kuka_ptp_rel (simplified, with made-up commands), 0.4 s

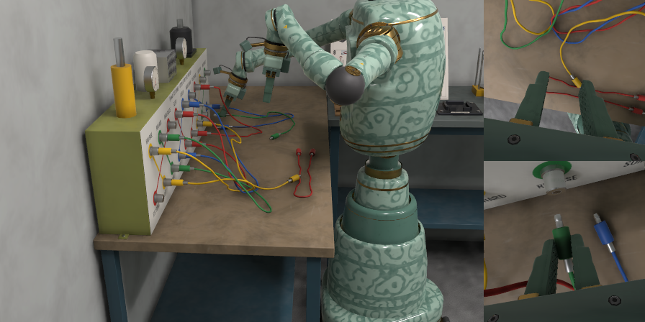R joints 69 32 -76 94 74 -92 88, 573 -152 906, 42 1 -91, 0 -100 -1, 16. L joints 71 73 -41 132 144 -137 106, 372 327 1112, 18 0 -98, 0 -100 0, 34. Torso joints 347. Base. Camera 249 1916 1586, 12 -91 -39, -99 -11 -3

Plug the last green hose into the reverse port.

R: PTP_REL {A1 -0.07, A2 -1.20, A3 0.27, A4 -3.28, A5 -2.20, A6 2.06, A7 -1.96}
R: GRIP(0.4)
L: PTP_REL {A1 -0.08, A2 0.04, A3 0.06, A4 -0.04, A5 -0.05, A6 0.05, A7 -0.11}
